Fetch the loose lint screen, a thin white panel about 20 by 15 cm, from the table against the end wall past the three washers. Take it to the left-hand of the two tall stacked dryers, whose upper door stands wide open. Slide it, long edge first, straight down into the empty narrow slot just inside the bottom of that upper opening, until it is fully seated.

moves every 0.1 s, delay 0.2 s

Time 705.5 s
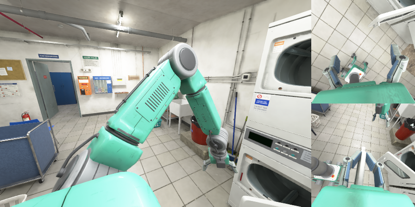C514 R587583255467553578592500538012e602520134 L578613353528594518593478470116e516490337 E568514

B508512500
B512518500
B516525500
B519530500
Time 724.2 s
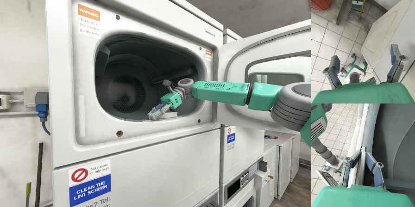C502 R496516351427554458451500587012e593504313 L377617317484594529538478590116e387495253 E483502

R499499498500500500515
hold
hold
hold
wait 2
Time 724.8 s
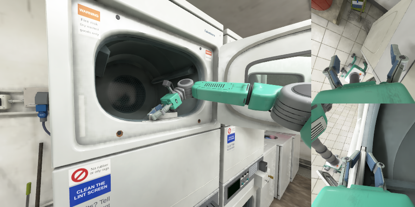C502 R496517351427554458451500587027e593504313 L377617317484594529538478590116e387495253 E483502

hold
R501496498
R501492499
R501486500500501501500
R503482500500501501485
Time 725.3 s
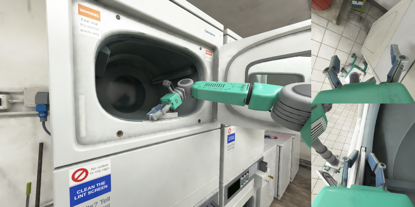C502 R496516351427554458451500587028e593504313 L377617317485594529538478590116e387495253 E483502

R509482503
R516486507500500500480
R520493510
R522498511500500500472
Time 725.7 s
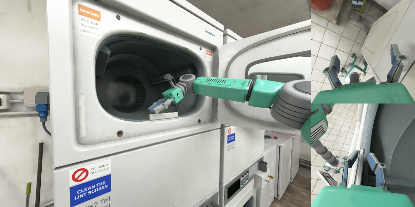C502 R498510353426553459452500588028e592503312 L377617317485594529538478590116e387495254 E483502

R521501510
R518502508
R512504505
R507505502
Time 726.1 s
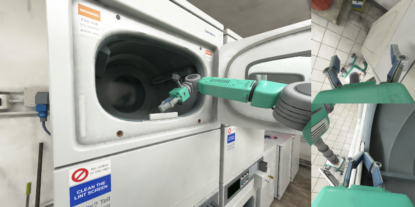C502 R507509358426553459452500587000e594504312 L377617317485594529538478590116e387495253 E483502

R502507500e500508506
R500508498
R499509498
R499508498
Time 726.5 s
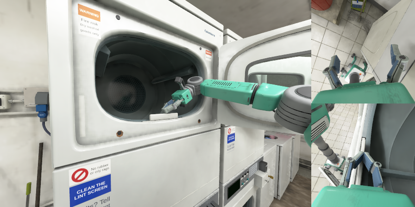C502 R509512359426553459452500587000e596506313 L377617317485594529538478590116e387495254 E483502

R499506498
R499505498
hold
R499506499
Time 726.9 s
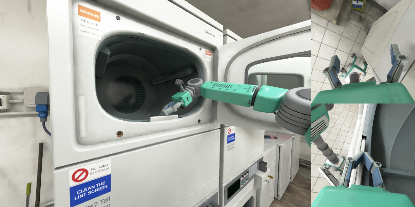C502 R509514359425553459452499588000e597507314 L377617317484594530538478590116e387495254 E483502

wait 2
R499502498
R499497498
R499487497
R500477495500500500506
R503473487
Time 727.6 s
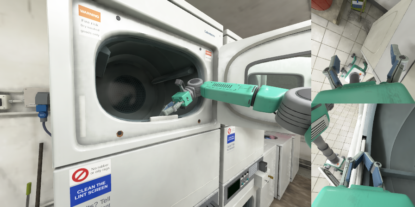C502 R509514359426553459452500588000e597507313 L377617318485594529538478590116e387495254 E483502

R505476478500500500509
R507483466
R509490458500500500524
R510495453e532500482
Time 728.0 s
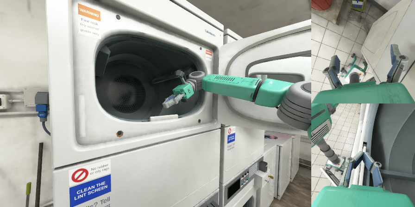C502 R510505355426553459452500588003e597503310 L377617317485594529538478590116e387495253 E483502

R510497452500500500540
R509498452500500500540
R507499453500499500540
R505500456500499500539
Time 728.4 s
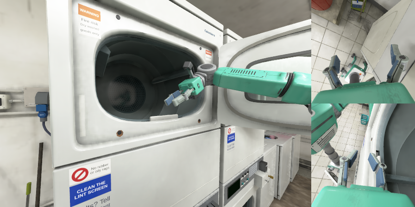C502 R513502338426553459452500588041e610501302 L377617317485594529538478590116e386495253 E483502

R504499462500500500535
R503499472
R502499482e506503498
R501499492
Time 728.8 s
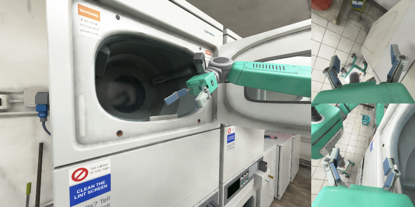C502 R515502320426553459452500588116e620501294 L377617318485594529538478590116e386495253 E483502

hold
hold
hold
hold
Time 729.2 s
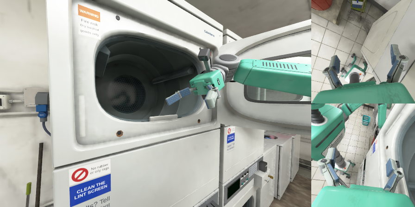C502 R516503316426553459452500588116e622503293 L377617318484594529538478590116e386495254 E483502

hold
R499498498
hold
hold
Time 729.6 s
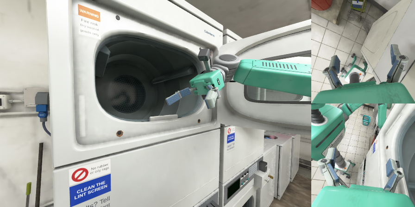C502 R516503316426553459452500588116e622503293 L377617318484594529538478590116e386495254 E483502

R499499498
hold
hold
hold
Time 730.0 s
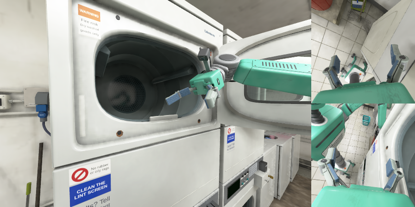C502 R516503316426553459452500588116e622502293 L377617318484594529538478590116e386495254 E483502

done
